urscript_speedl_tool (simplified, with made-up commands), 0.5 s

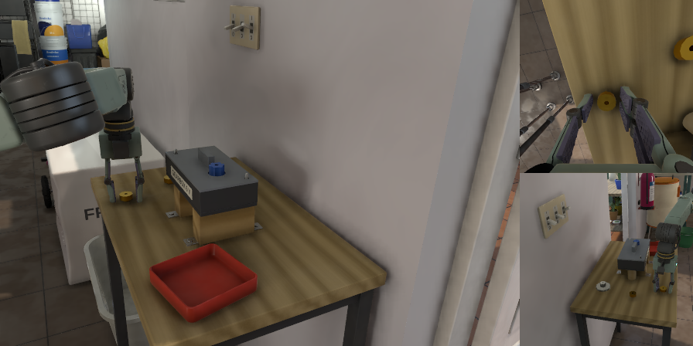R -291 414 870, 0 100 0, 95 0 30, 44. Camera 1214, 1 38 93, 100 -3 0

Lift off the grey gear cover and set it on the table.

speedl(in_tool([-0.004, 0.007, -0.105, 0.00, 0.00, 0.50]), a=5)
rq_move(184)
